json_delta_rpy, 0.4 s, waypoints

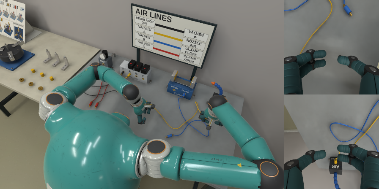R 414 -394 120, 31 -11 -94, 4 99 -11, 23, tips 0 -20 129, 12 19 131, -12 20 131. L 311 -71 83, 22 -25 -94, -97 -16 -18, 23, tips 0 21 130, 12 -19 131, -12 -19 131. Base. Camera -216 -295 943, 58 28 -76, 45 -89 2

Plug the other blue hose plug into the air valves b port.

{"right": {"position": {"x": -1.3, "y": -2.0, "z": 1.4}, "rotation": {"roll": 0.0, "pitch": 0.1, "yaw": -0.1}, "thumb": {"thumb_x": 0.0, "thumb_y": 0.1, "thumb_z": 0.0}, "index": {"index_x": 0.0, "index_y": -0.3, "index_z": -0.1}, "middle": {"middle_x": 0.0, "middle_y": 0.4, "middle_z": -0.1}}, "left": {"position": {"x": -15.8, "y": -82.0, "z": -15.3}, "rotation": {"roll": -7.2, "pitch": 9.6, "yaw": 21.9}, "thumb": {"thumb_x": 0.0, "thumb_y": -0.1, "thumb_z": 0.9}, "index": {"index_x": 0.0, "index_y": 0.0, "index_z": 0.5}, "middle": {"middle_x": 0.0, "middle_y": 0.1, "middle_z": 0.1}}}
